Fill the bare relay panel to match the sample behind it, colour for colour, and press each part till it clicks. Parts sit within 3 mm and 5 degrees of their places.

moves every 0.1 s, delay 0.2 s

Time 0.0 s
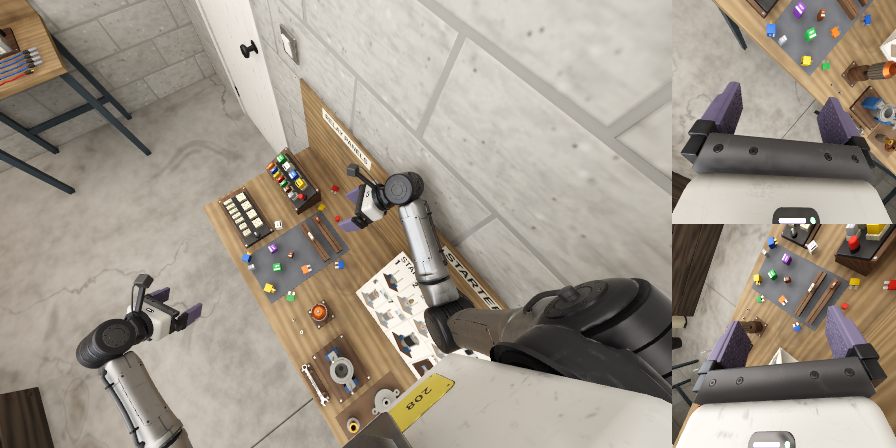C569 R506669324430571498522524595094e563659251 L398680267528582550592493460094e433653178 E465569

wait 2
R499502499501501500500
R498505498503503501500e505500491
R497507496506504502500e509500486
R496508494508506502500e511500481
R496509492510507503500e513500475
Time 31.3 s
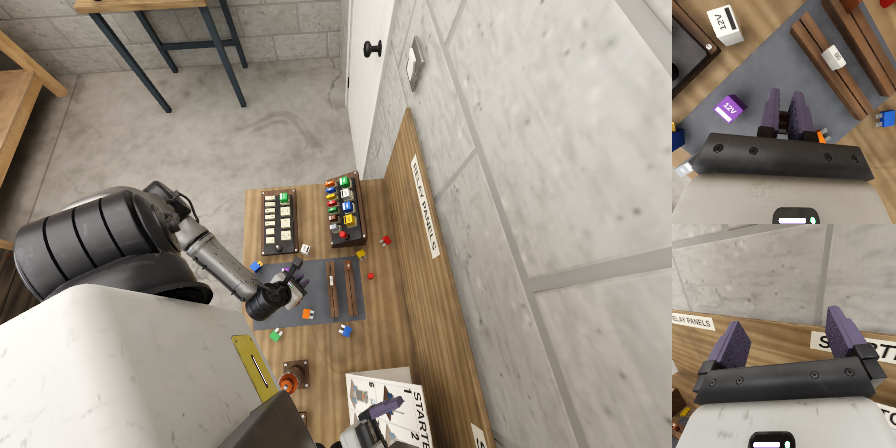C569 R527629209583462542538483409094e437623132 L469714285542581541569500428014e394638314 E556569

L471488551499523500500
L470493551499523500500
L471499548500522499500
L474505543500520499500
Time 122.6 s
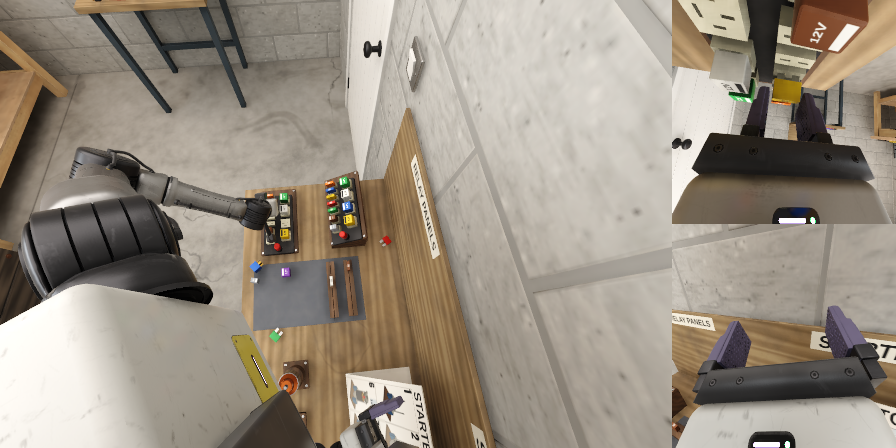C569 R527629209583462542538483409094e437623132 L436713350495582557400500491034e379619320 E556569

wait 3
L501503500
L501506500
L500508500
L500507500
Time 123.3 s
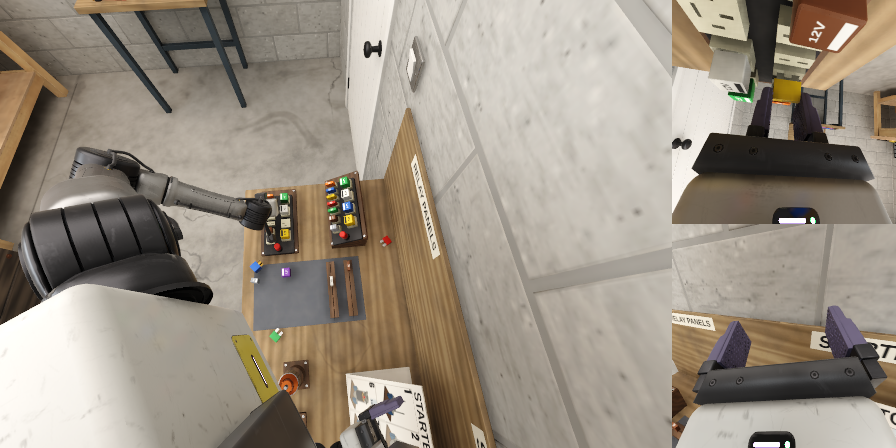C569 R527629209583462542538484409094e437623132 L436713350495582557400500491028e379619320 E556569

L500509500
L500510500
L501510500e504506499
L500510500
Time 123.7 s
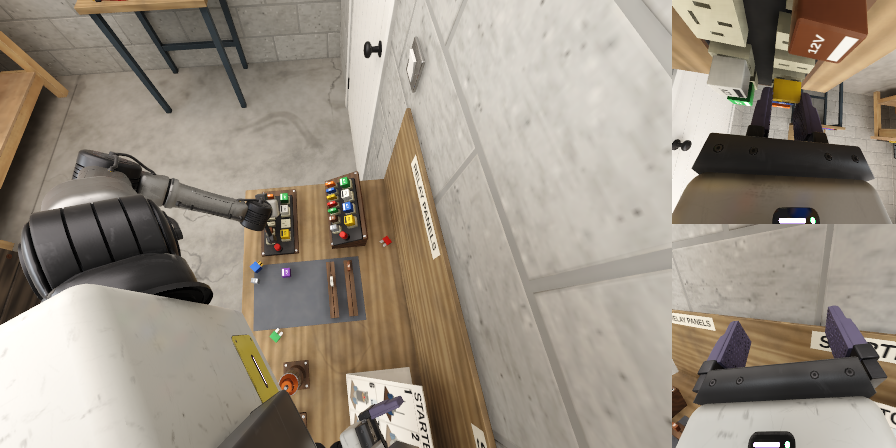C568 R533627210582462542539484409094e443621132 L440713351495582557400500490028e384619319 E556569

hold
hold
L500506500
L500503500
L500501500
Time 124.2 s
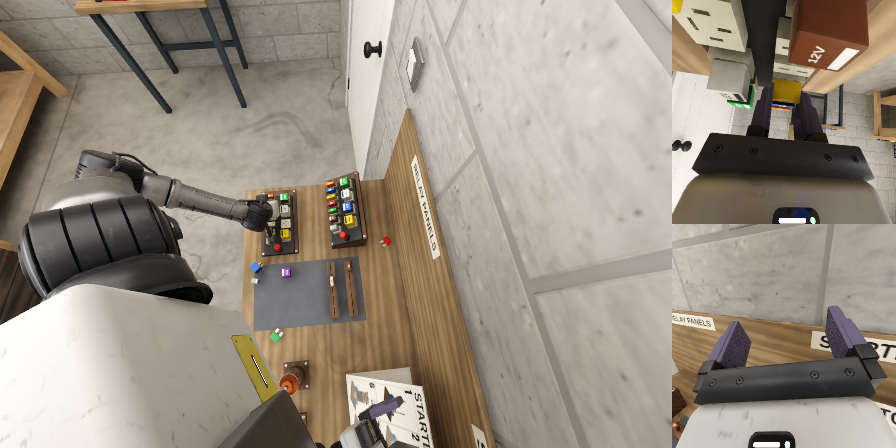C568 R533627211582462542539484409094e443621132 L440713351494582557400500490028e384619319 E556569

L500499500
hold
hold
hold
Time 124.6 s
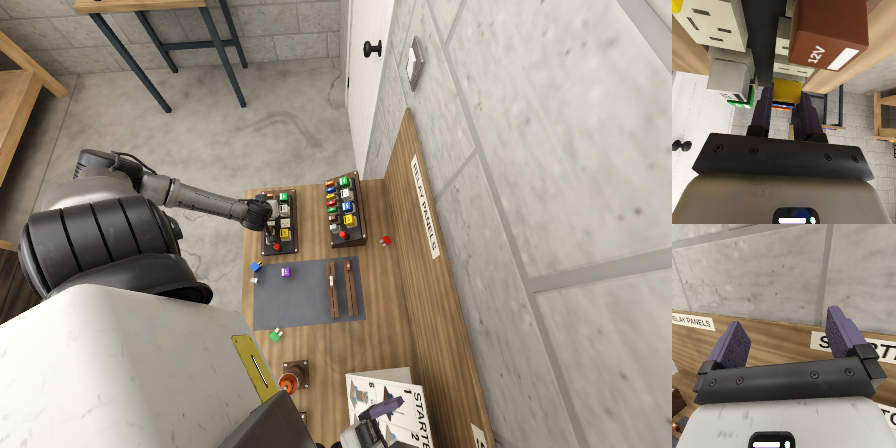C569 R527629209583462542538483409094e437623132 L436715350495582557400500491028e380620320 E556569

hold
L500498500
hold
hold
L500498500500500500510
L500499500500500500507
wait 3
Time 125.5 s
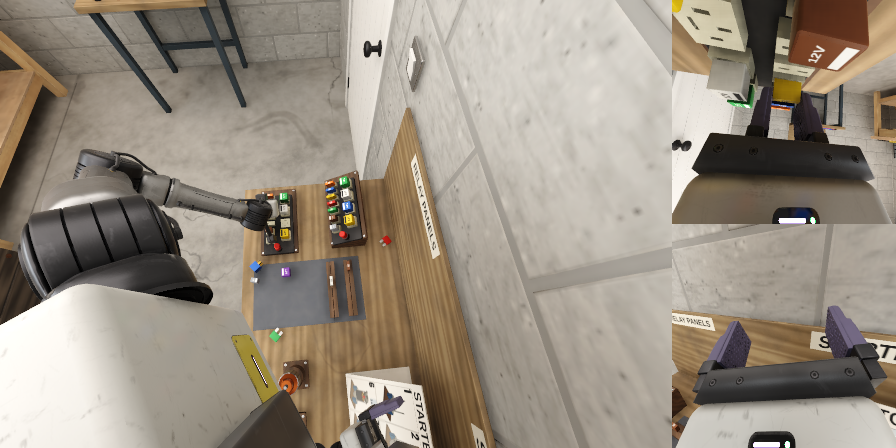C569 R527629209583462542538484409094e437623132 L436715351495582557400500491037e380620320 E556569

hold
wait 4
L500501500
hold
hold
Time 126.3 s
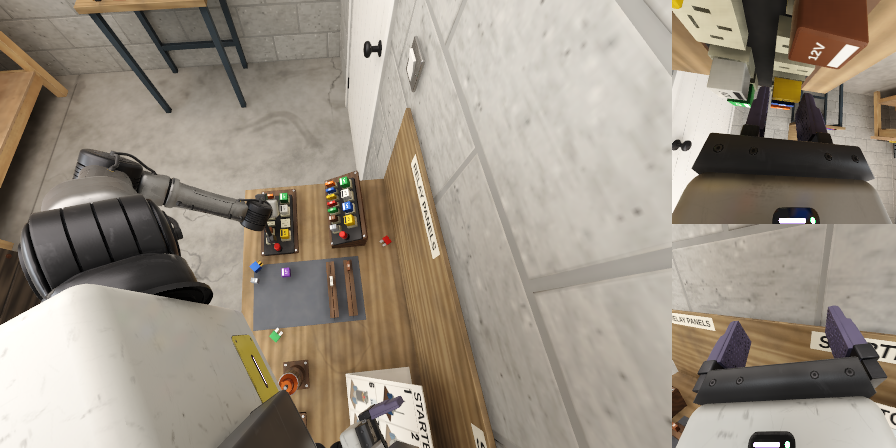C569 R527629209583462542538484409094e437623132 L436715350495582557400500491035e380620320 E556569

hold
L500488500
L501474500
L503461500499503502500
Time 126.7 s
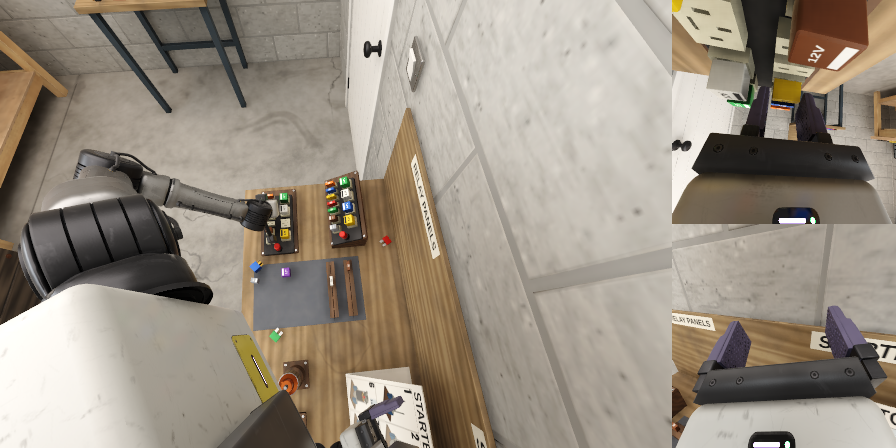C569 R527629209583462542538483409094e437623132 L436713350495582557400500491035e379619320 E556569

L508454498497507504478e499461528
L520455494497517508500e508465531
L532460492498528513500
L539469489499534517500
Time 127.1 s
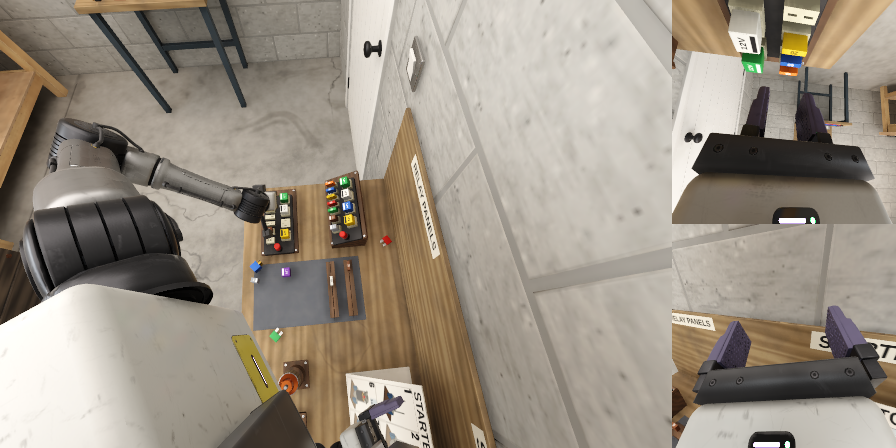C569 R527629209583462542538483409094e437623132 L439697350496583555400496499035e378609327 E556569

L541476488501536519500
L543482488502537519500
L544486488503537519500
L543490489504537520500
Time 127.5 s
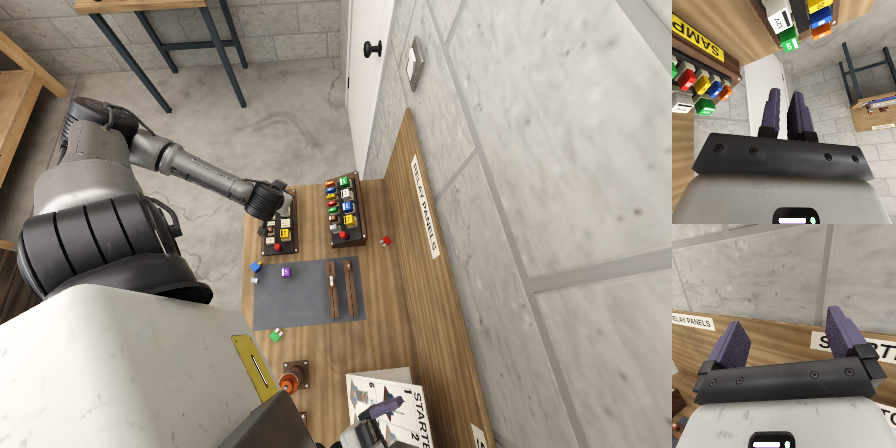C568 R533627210582462542539484409094e443621132 L459682345502583555416472546013e388602335 E556569

L543492489505538520500
L543494489506538521500
L544496489508537521500
L544499488509536521500
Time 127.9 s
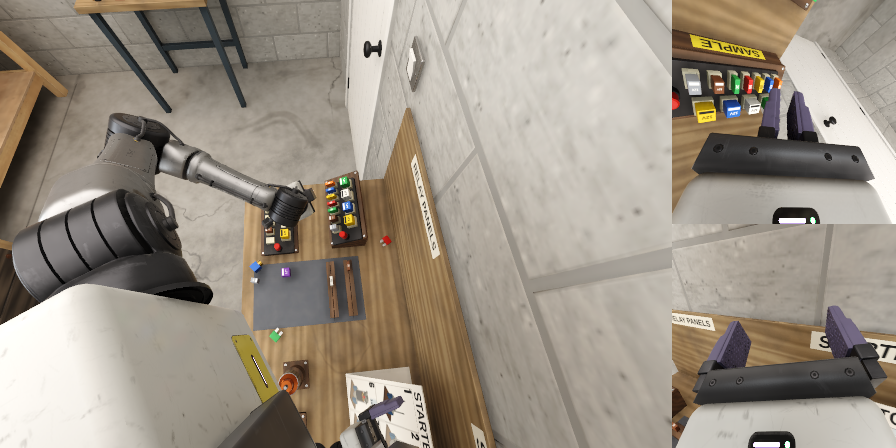C569 R527629209583462542538484409094e437623132 L476680339510581557472447580013e397617337 E556569

L544500488509536522500
L543502489510536522500
L543503489511536522500e542512504
L543506488512535523500
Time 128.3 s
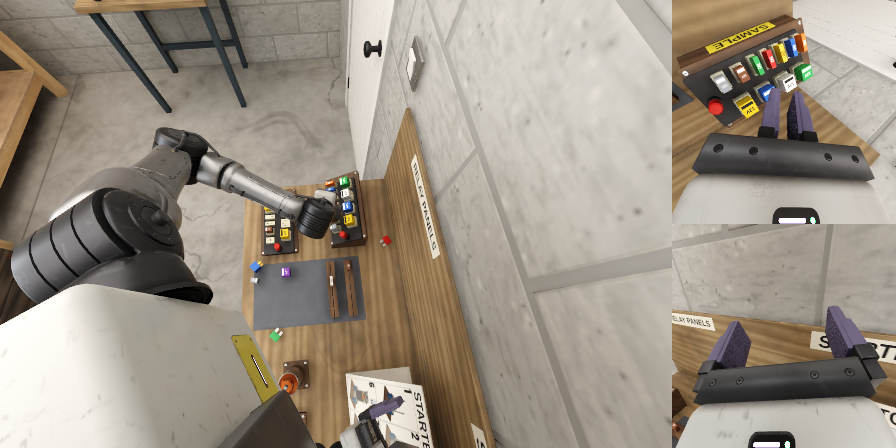C569 R527629209583462542538484409094e437623132 L495680335517577561533437570013e414627337 E556569

L544508489513534523500
L543511488514533523500
L542513489516532523500
L542516489517531523500
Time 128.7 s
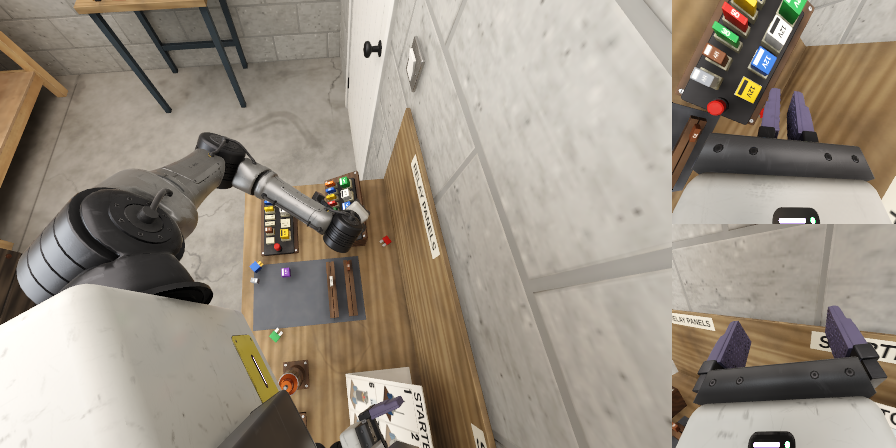C569 R527629209583462542538484409094e437623132 L514683330523572566580447529013e433631337 E556569

L541520489518530523500
L537525490518526521500
L533529492518522519500
L525532494515516514500
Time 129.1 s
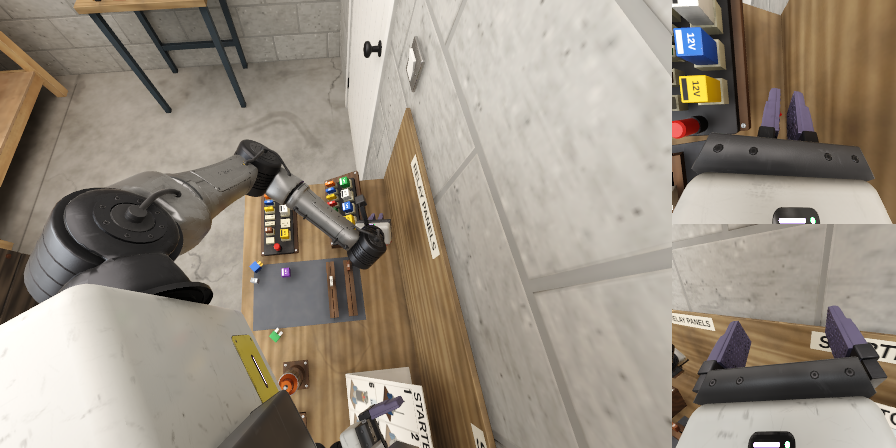C569 R527629209583462542538484409094e437623132 L531692325530562572595477480013e453634333 E556569

L517533495512511509500
L510532497509507505500e520509480
L507531498507505503500
L504528499
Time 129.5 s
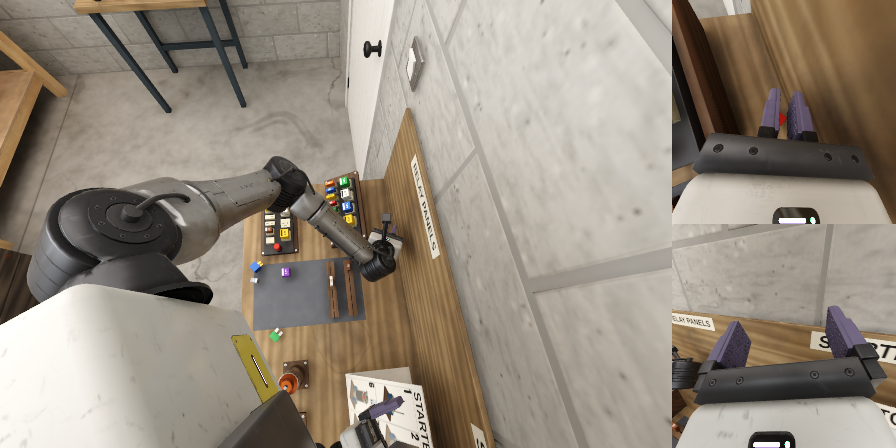C569 R527629209583462542538484409094e437623132 L540706323535553578592498460013e465638324 E556569

L500527499501501500500
L499522499
L500518500500500500500
L500511500
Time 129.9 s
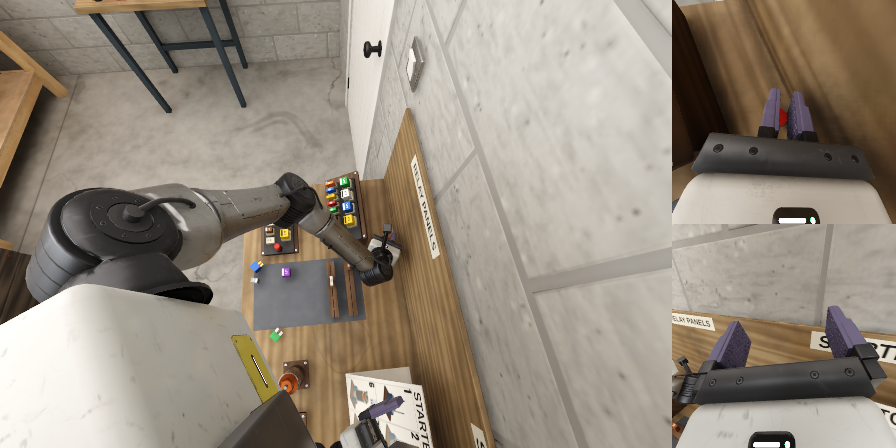C569 R527629209583462542538484409094e437623132 L541717323536550579591500458013e468643317 E556569

L500505500
hold
hold
hold
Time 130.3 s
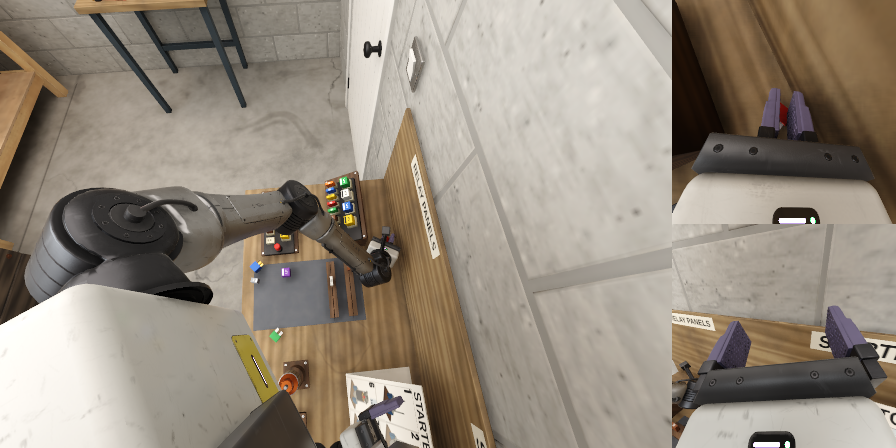C569 R527629209583462542538484409094e437623132 L541720323536550579591500458013e469644314 E556569

hold
L500504500
L500507501
L500508500
L500506500
L500504500
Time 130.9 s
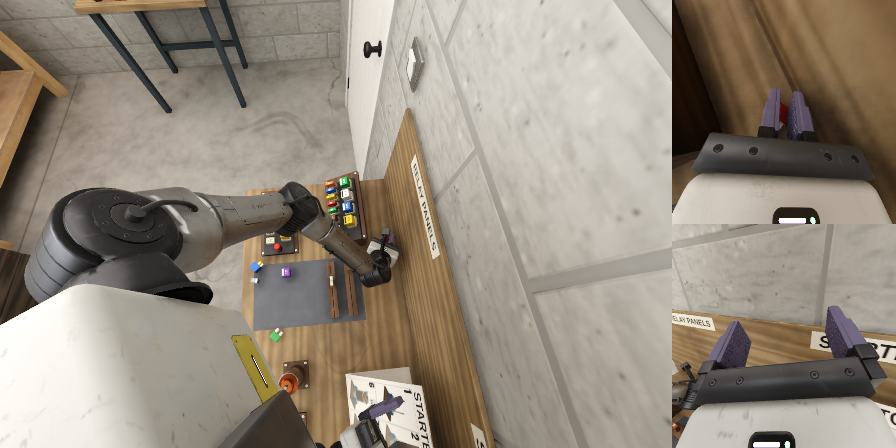C568 R533627210582462542539483409094e443621132 L545720324536550579591500459013e474642313 E556569

L499503499
L498503497
L497503495
L496503492
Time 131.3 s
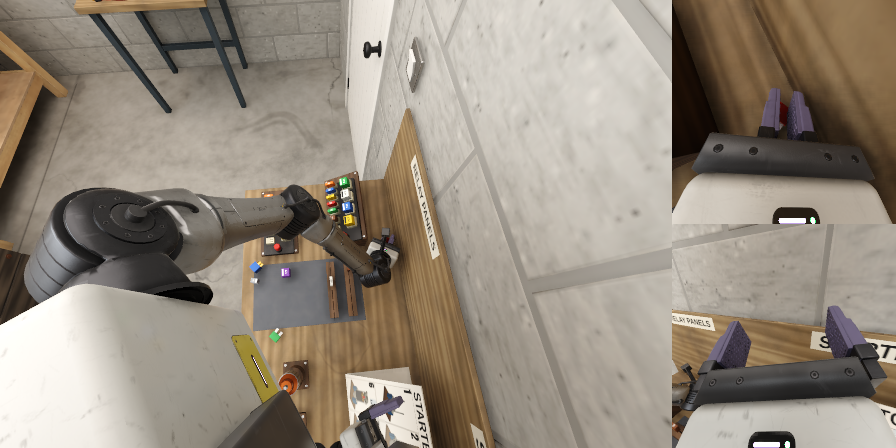C568 R533627211582462542539484409094e443621132 L545721325536550579591500459013e474643313 E556569

L495503489
L494503486
L494503485
L495501484
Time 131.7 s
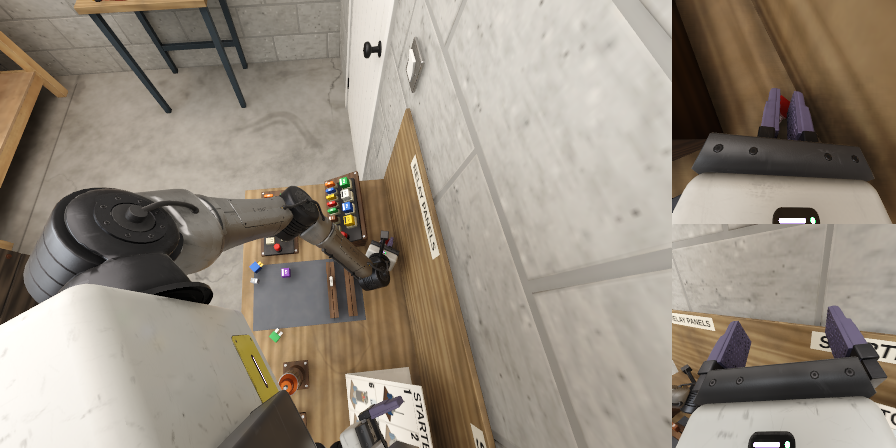C568 R533627210582462542539484409094e443621132 L544721322536549579591500459013e474643312 E556569

L495499483
L494500482
L493500482
L494500483
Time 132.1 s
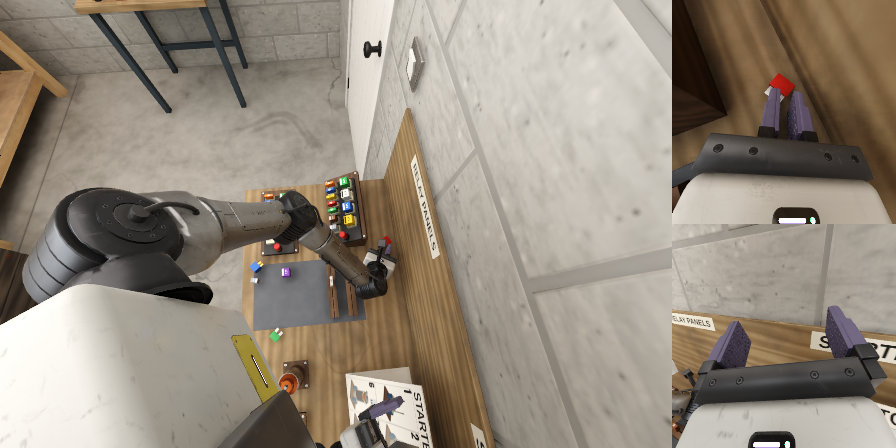C569 R527629209583462542538484409094e437623132 L537724313536550579591500458013e468647309 E556569

L495500485
L495500487
L496500488
L498500491
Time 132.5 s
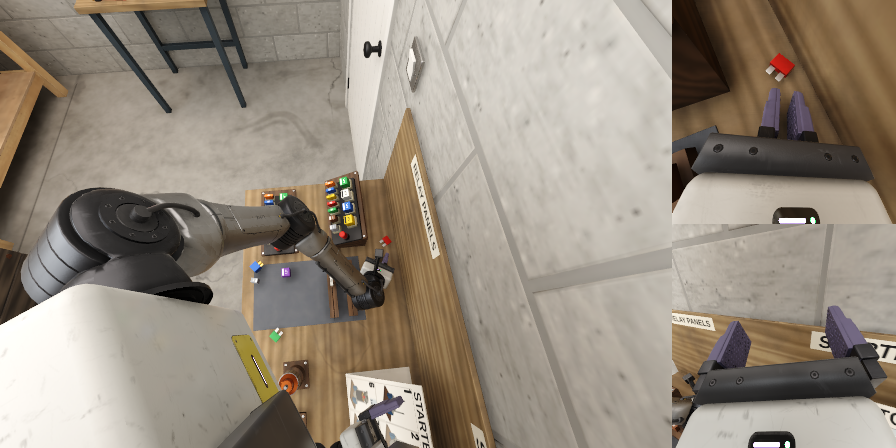C569 R527629209583462542538484409094e437623132 L535724306536550579591500458013e467649307 E556569

L499500495
L499498498
L499495500500500500529e502498505
L500493500
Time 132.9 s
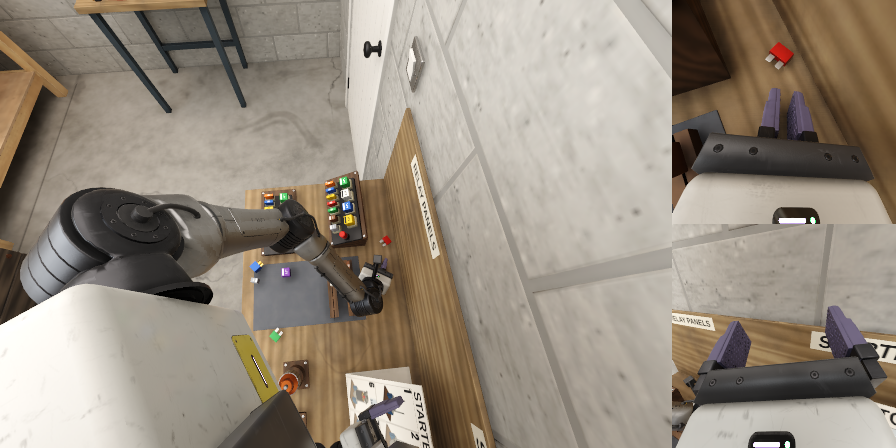C569 R527629209583462542538483409094e437623132 L534724302536550579591500458013e466650305 E556569

L501492501
L500493500
L500496500
hold
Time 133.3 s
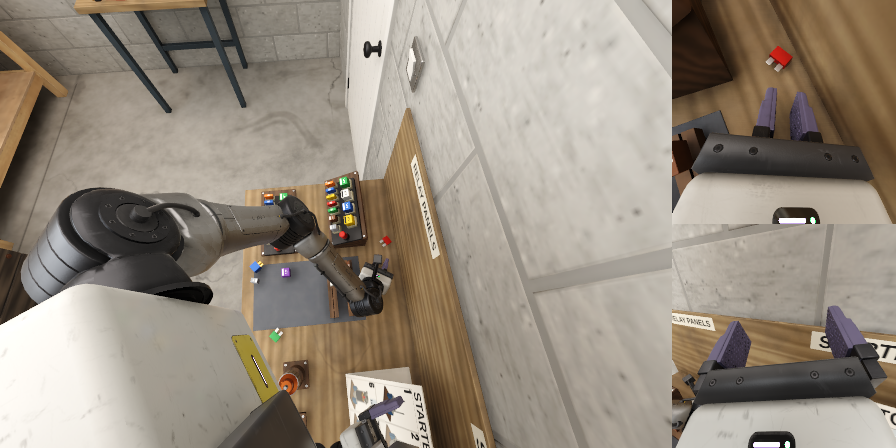C568 R533627210582462542539483409094e443621132 L538719304536550579591500459025e471646308 E556569

hold
hold
L501500503500500500471
L502500507
L504500513
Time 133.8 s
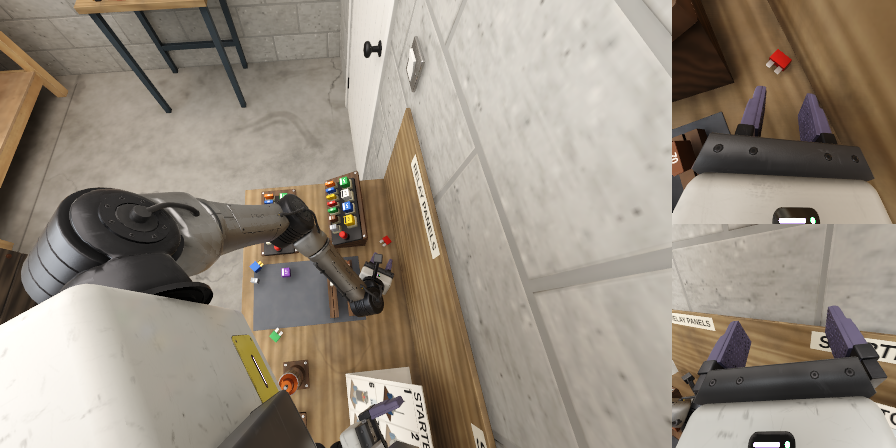C569 R527629209583462542538484409094e437623132 L534720302536550579591500458042e467648308 E556569

L505500517
L507501520
L508501522
L508501523
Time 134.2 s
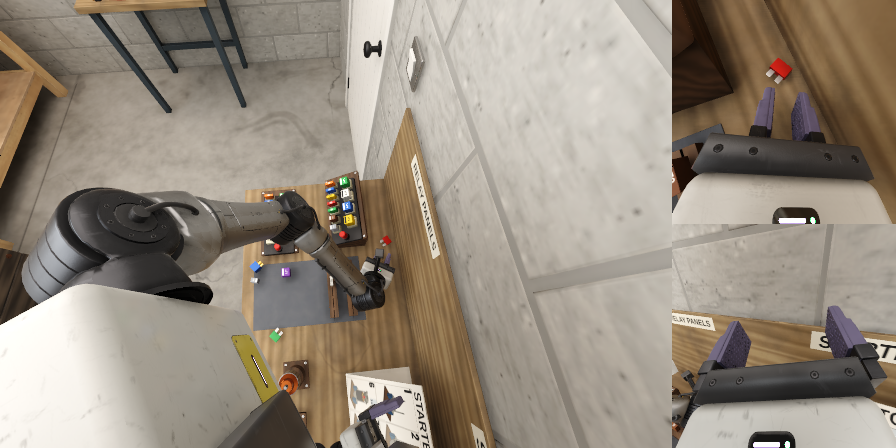C569 R527629209583462542538483409094e437623132 L535720307536550579591500458020e467647310 E556569

L507502523
L507503521
L507502518
L505501513
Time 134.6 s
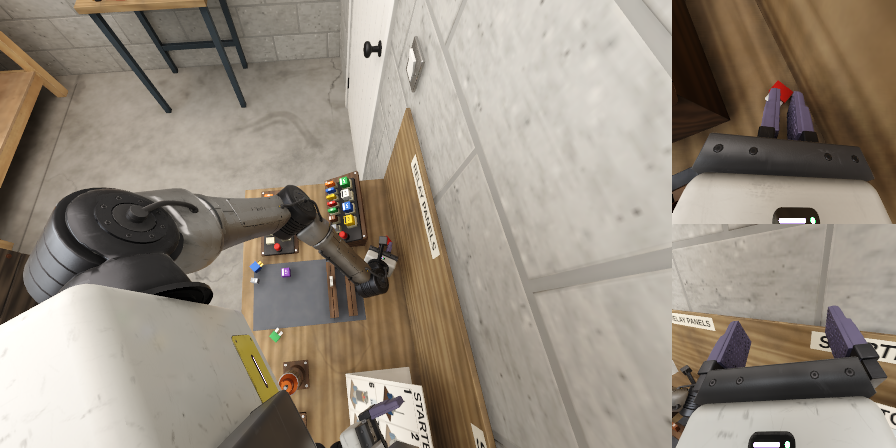C569 R527629209583462542538484409094e437623132 L539721318536550579591500458013e468645313 E556569

L503501509
L501503504
L500505501
L500505499
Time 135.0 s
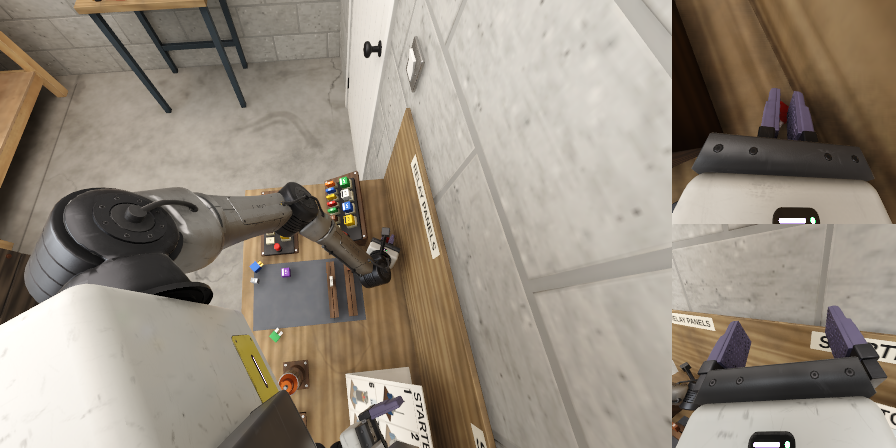C569 R527629209583462542538484409094e437623132 L541722323536550579591500458013e469644313 E556569

L500504499
L500503500
L499504499
hold
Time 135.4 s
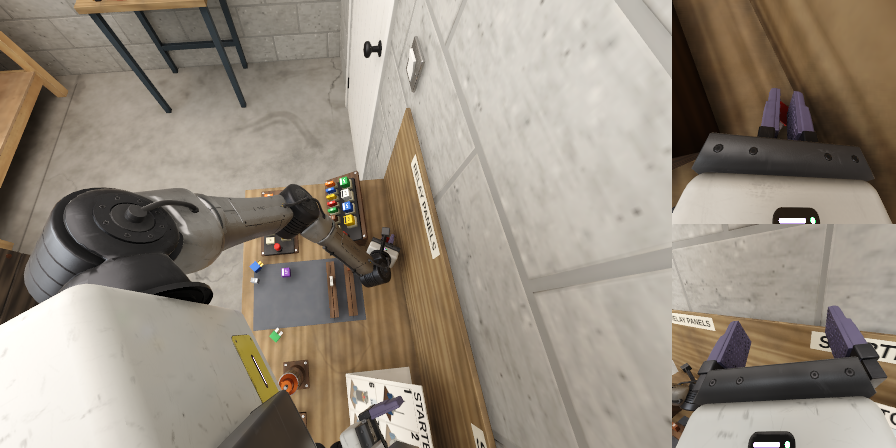C569 R527629209583462542538484409094e437623132 L541723323536550579591500458013e470645312 E556569

hold
L498504499
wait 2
L498501499
L498498499499500501530
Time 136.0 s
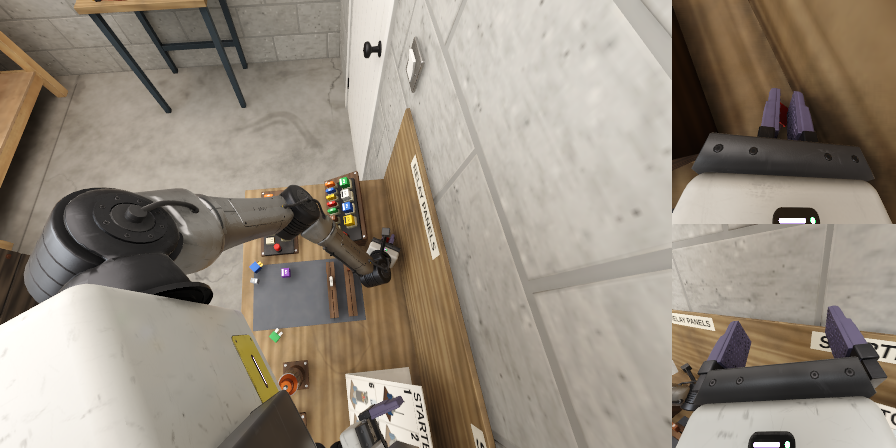C568 R533627211582462542539484409094e443621132 L546721325536549579591500459013e474643313 E556569

L497497498500499501500
L497496497500497500500
L496497496
L497499497500498500500
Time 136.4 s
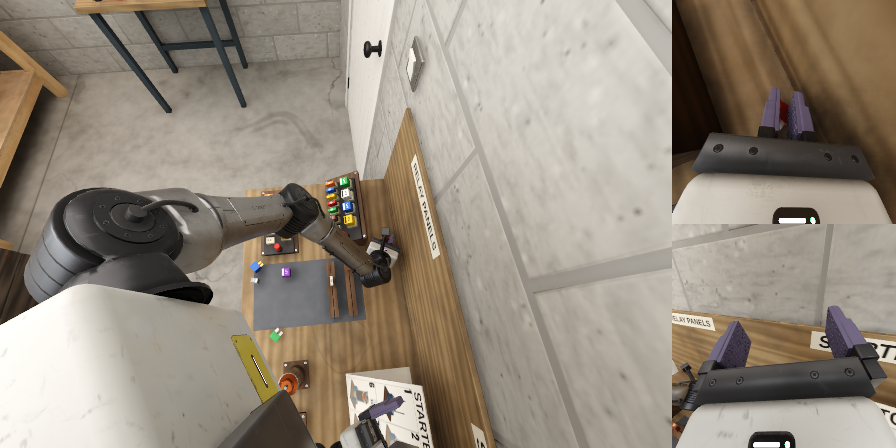C569 R527629209583462542538484409094e437623132 L540722323535550579591500459017e469644313 E556569

L498500499
hold
hold
hold
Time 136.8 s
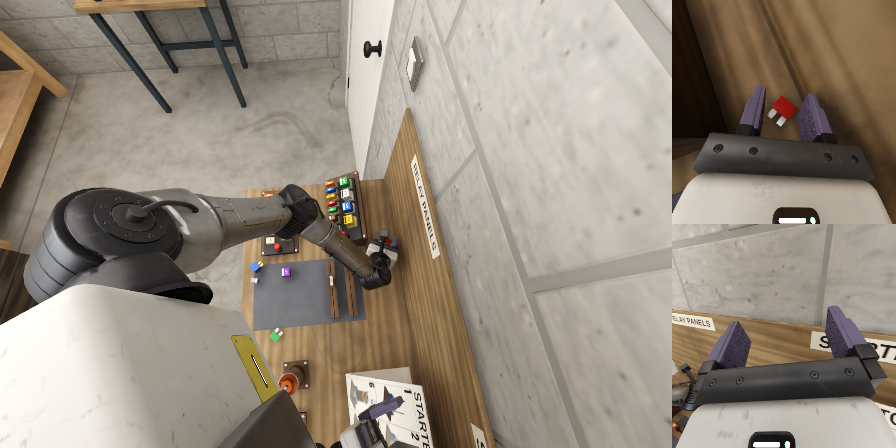C569 R527629209583462542538483409094e437623132 L539722322533550580592500461043e469645312 E556569

L500504501
L500508501
L500508500
L500506499
L500504499
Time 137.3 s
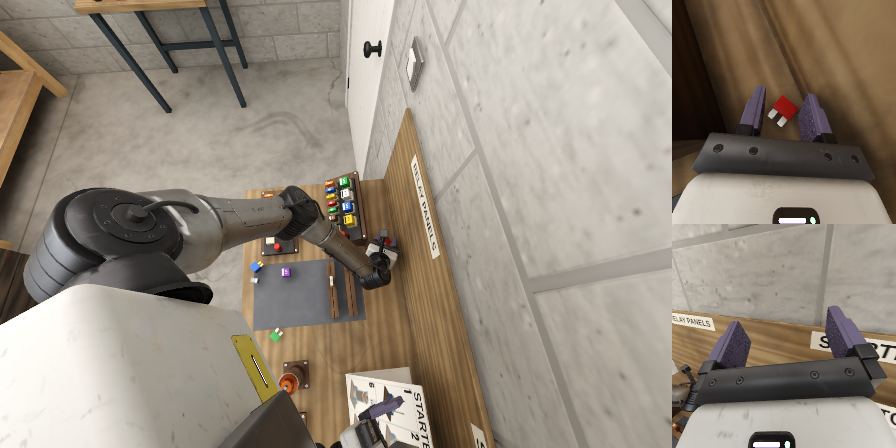C569 R527629209583462542538484409094e437623132 L539723322533550580592500461043e469645311 E556569

hold
hold
L500500501500500500497
hold
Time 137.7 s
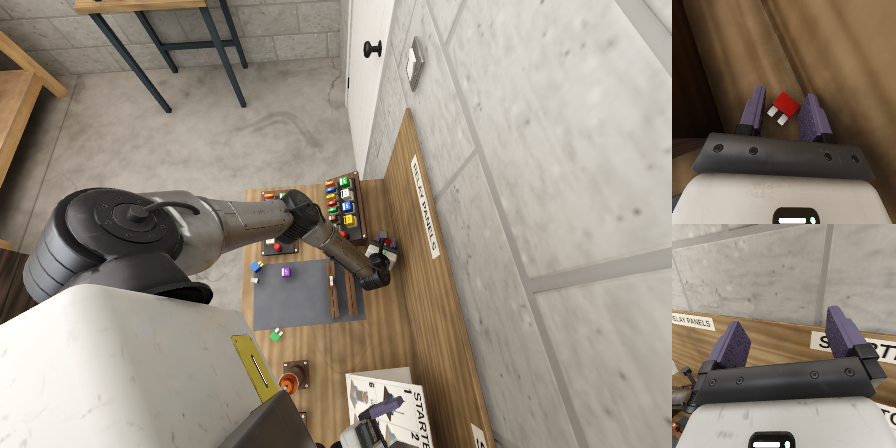C569 R527629209583462542538484409094e437623132 L539725322533550580592500461043e470646310 E556569

hold
hold
L500500500500500500497
hold
L500500500500500500497
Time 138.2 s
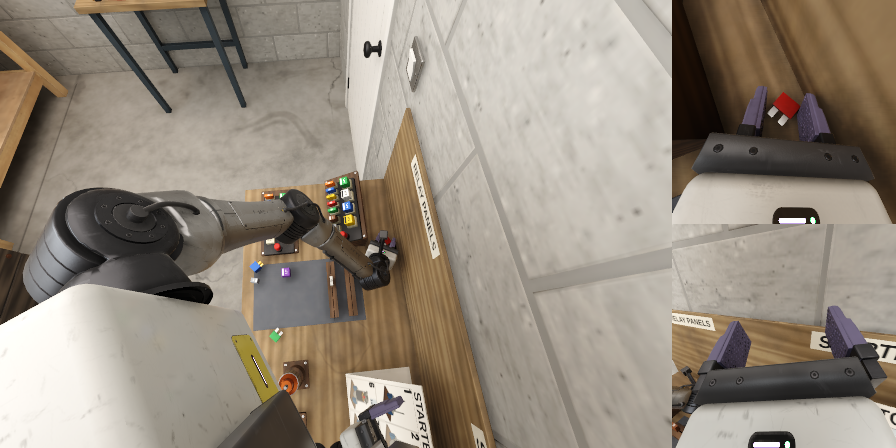C569 R527629209583462542538484409094e437623132 L539725322533550580592500461037e470646310 E556569

hold
L500500500500500500497
hold
L500500500500500500497
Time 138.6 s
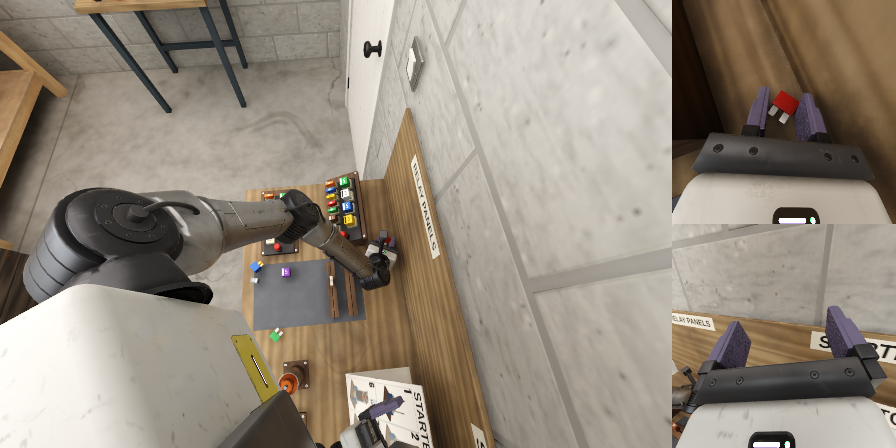C569 R527629209583462542538484409094e437623132 L539725322533550580592500461031e470646310 E556569

hold
L500500500500500500497
hold
L500500500500500500497
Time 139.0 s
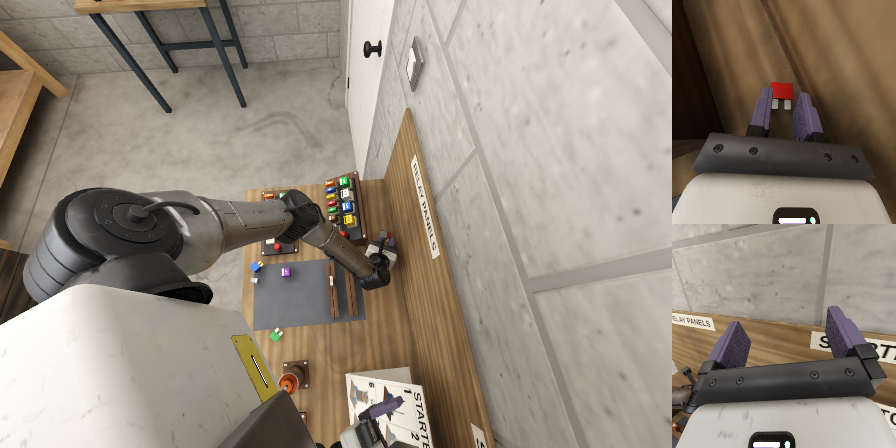C569 R527629209583462542538484409094e437623132 L539725322533550580592500461025e470646310 E556569

hold
L500500500500500500497
hold
L500500500500500500497
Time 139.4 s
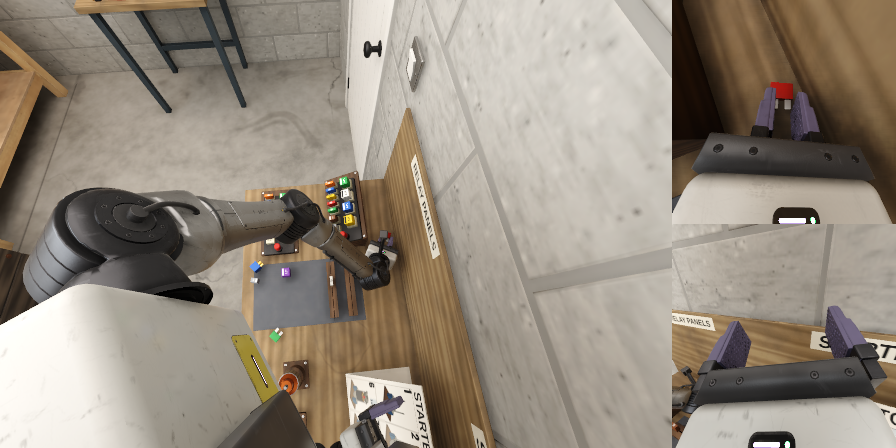C569 R527629209583462542538484409094e437623132 L539725322533550580592500461019e470646310 E556569

hold
L500500500500500500497
hold
L500500500500500500497
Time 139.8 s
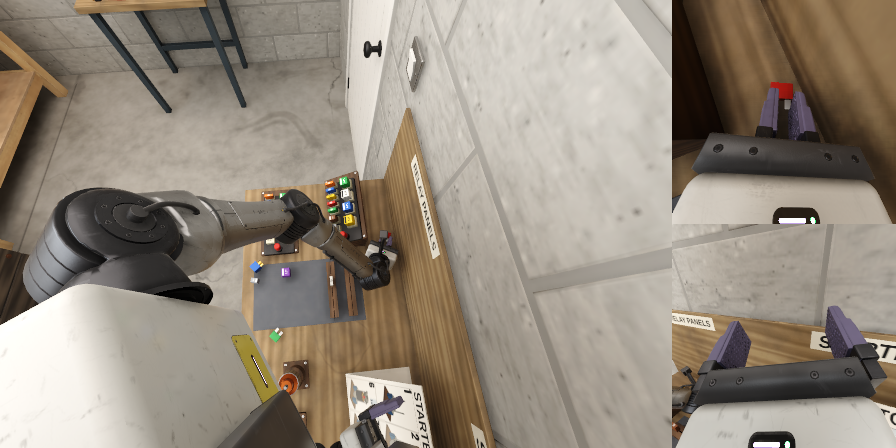C569 R527629209583462542538484409094e437623132 L539725322533550580592500461013e470646310 E556569

hold
L500500500500500500497
hold
L500500500500500500497
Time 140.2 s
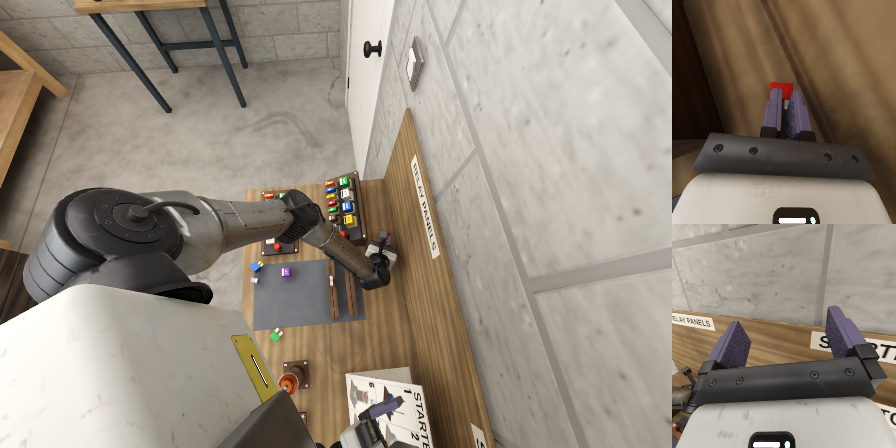C569 R527629209583462542538484409094e437623132 L539725322533550580592500461006e470646310 E556569

hold
hold
hold
L499495499
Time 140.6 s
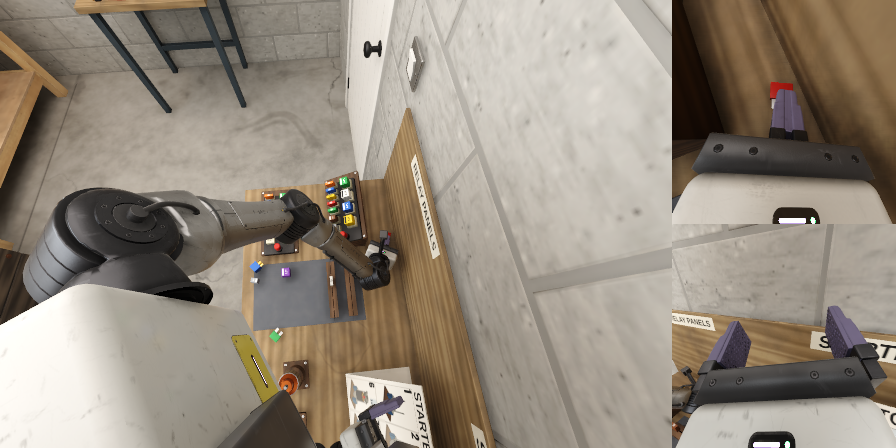C569 R527629209583462542538484409094e437623132 L539725322533550580592500461000e470646310 E556569

L499490499500500500540
L499491500500499500540
L500495500499498500540
L498498499496495501540
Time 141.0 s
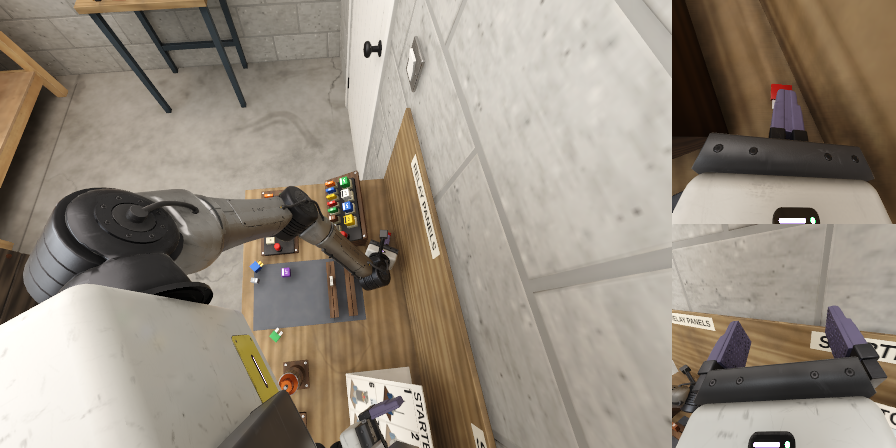C569 R527629209583462542538484409094e437623132 L539722322533550580592500462000e469645312 E556569

L496499500493491502535
L495500501492488503500e503498501
L495501502492487502500e505498500
L495501504493485501500
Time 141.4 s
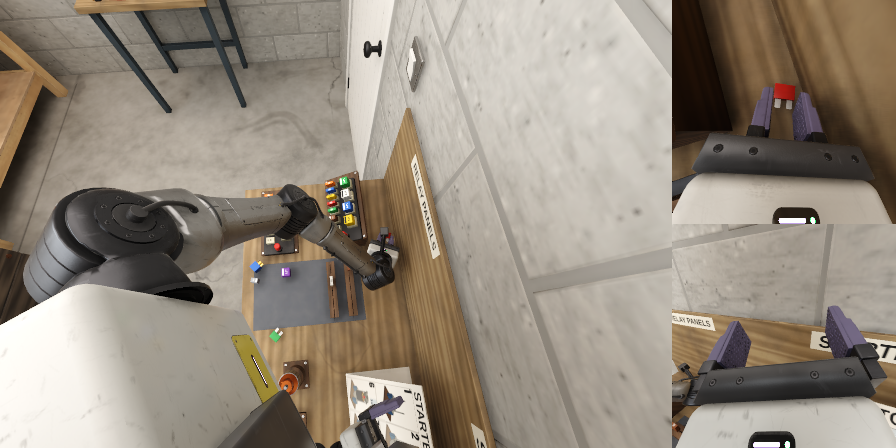C569 R527629209583462542538484409094e437623132 L537722322522558579596500473036e469645313 E556569

L494501508493483501500
L494501511493484501500
L496500513493487501500
L497500515493491500500
